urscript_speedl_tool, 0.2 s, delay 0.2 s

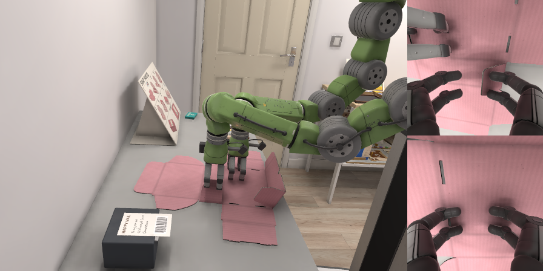R 141 542 908, -1 100 -1, -5 -1 -100, 44, tips 18 -30 130, 18 30 130, -18 30 130, -18 -30 130. L 60 499 801, 1 99 14, -8 14 -99, 44, tips 18 30 131, 18 -30 130, -18 -30 131, -18 29 131. Base. Camera 543, 2 40 92, 100 -6 0

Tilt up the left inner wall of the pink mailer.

speedl(in_tool([0.000, 0.000, 0.000, 0.00, 0.00, 0.00]), a=5) # right
rq_move(146) # right
set_thumb([0.000, 0.000, 0.000]) # right
set_index([0.000, 0.000, 0.000]) # right
set_middle([0.000, 0.000, 0.000]) # right
set_ring([0.000, 0.000, 0.000]) # right
speedl(in_tool([0.043, 0.127, -0.119, 0.00, 0.00, 0.00]), a=5) # left
rq_move(167) # left
set_thumb([0.000, 0.000, 0.000]) # left
set_index([0.000, 0.000, 0.000]) # left
set_middle([0.000, 0.000, 0.000]) # left
set_ring([0.000, 0.000, 0.000]) # left
set_base([0.000, 0.000, 0.00])
